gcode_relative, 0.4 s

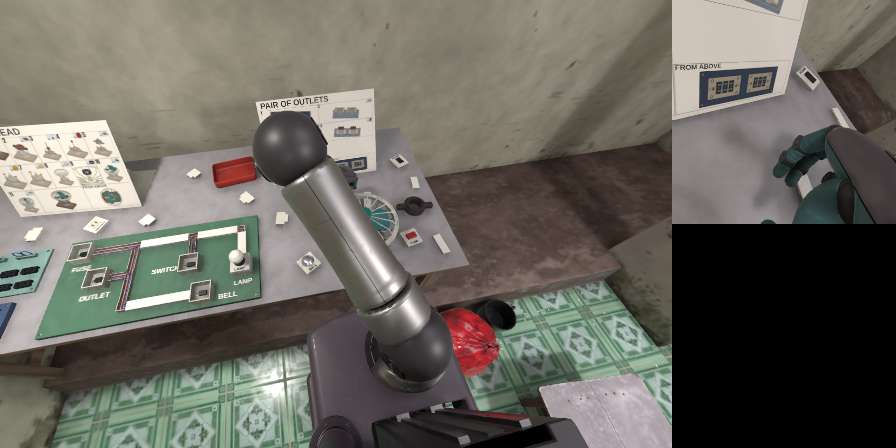R 603 2 903, -1 0 -100, 51 -86 -1, 38, tips 15 20 124, 24 74 125, 7 73 125, -10 40 66, -22 39 60. Base. Camera 12 141 1608, 54 -11 -84, -20 -98 0

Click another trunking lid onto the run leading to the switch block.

G91 G1 X11.9 Y-105.5 Z1.9 A-0.4 B-0.4 C-15.3 S38.2
